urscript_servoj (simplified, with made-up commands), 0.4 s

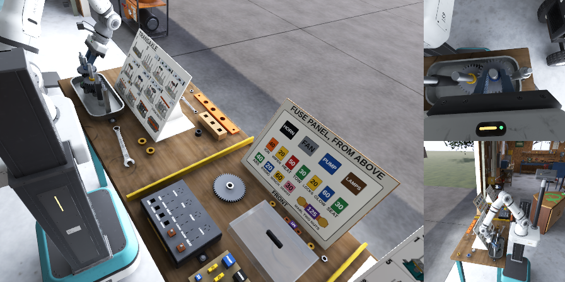R joints 51 32 118 21 63 18, 340 -229 127, -6 58 -82, 99 10 0, 25. Torso joints 578. Base. Camera -777 -122 774, 56 -43 -71, -49 -86 13
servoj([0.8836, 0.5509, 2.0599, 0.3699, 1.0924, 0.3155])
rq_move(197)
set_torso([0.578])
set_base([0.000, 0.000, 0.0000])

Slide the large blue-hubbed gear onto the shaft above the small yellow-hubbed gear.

servoj([0.8833, 0.5518, 2.0593, 0.3700, 1.0920, 0.3155])
rq_move(162)
